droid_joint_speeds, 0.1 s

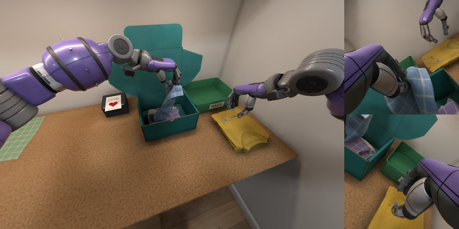R joints 100 73 -64 122 70 -65 31, 501 -240 162, 1 1 -100, 94 34 1, 32, tips 15 23 124, 21 71 125, 4 70 125, -13 71 122. L joints 114 35 -77 83 113 -46 -36, 600 -7 207, 11 -35 -93, -28 89 -37, 0, tips 16 -42 123, 21 -56 125, 4 -57 125, -12 -51 122. Torso joints 363. Base. Head 0 46. Camera 186 0 463, 70 0 -72, 0 -100 0

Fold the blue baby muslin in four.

[0.03, 0.00, 0.02, 0.01, 0.02, -0.03, 0.00, 0.67, 0.000, 0.000, 0.000, 0.000, 0.000, 0.000, 0.000, 0.000, 0.000, 0.000, 0.000, 0.000, 0.05, -0.24, -0.16, -0.23, -0.01, 0.06, -0.01, 1.00, 0.000, 0.000, 0.000, 0.000, 0.000, 0.000, 0.000, 0.000, 0.000, 0.000, 0.000, 0.000, -0.011, 0.000, 0.000, 0.00, 0.00, 0.00]
